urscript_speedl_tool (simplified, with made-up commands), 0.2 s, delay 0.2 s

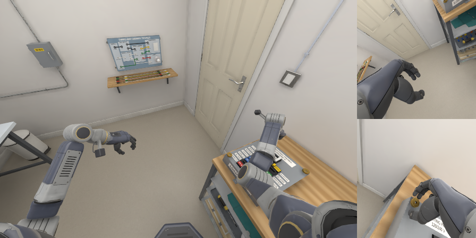R 549 591 459, 0 100 -1, 92 1 38, 37, tips 15 21 124, 24 72 125, 6 73 125, -10 40 66, -22 39 59. L -262 534 340, 0 100 0, -75 0 -66, 35, tips 15 -22 125, 24 -72 125, 6 -72 125, -10 -41 66, -21 -39 59. Base. Head -3 43. Camera 672, 0 68 73, 100 0 0

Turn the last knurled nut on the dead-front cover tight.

right: speedl(in_tool([0.001, -0.001, 0.002, 0.01, -0.02, -1.98]), a=5)
right: rq_move(159)
right: set_thumb([0.000, 0.000, 0.000])
right: set_index([0.000, 0.000, 0.000])
right: set_middle([0.000, 0.000, 0.000])
right: set_ring([0.000, 0.000, 0.000])
right: set_little([0.000, 0.000, 0.000])
left: speedl(in_tool([0.000, 0.000, 0.000, 0.00, 0.00, 0.00]), a=5)
left: rq_move(162)
left: set_thumb([0.000, 0.000, 0.000])
left: set_index([0.000, 0.000, 0.000])
left: set_middle([0.000, 0.000, 0.000])
left: set_ring([0.000, 0.000, 0.000])
left: set_little([0.000, 0.000, 0.000])
set_base([0.000, 0.000, 0.00])
set_head([0.00, 0.00])
